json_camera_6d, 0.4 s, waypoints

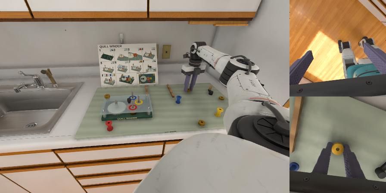R 287 -47 779, 0 81 58, 96 -16 22, 29. L -314 212 47, 0 82 57, 62 -45 64, 128. Base. Head -51 35. Camera 444, 0 -82 -57
{"right": {"position": [0.287, -0.047, 0.779], "rotation": [-0.268, -0.558, 0.785, 0.963, -0.156, 0.218], "gripper": 0.029}, "left": {"position": [-0.314, 0.212, 0.047], "rotation": [-0.782, -0.357, 0.512, 0.624, -0.448, 0.640], "gripper": 0.128}, "base": [0.000, 0.000, 0.000], "head": [-0.897, 0.610]}

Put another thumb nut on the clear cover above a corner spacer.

{"right": {"position": [0.233, -0.053, 0.750], "rotation": [-0.523, -0.518, 0.677, 0.852, -0.301, 0.428], "gripper": 0.019}, "left": {"position": [-0.315, 0.212, 0.047], "rotation": [-0.782, -0.357, 0.512, 0.624, -0.449, 0.640], "gripper": 0.128}, "base": [0.000, 0.000, 0.000], "head": [-0.896, 0.610]}
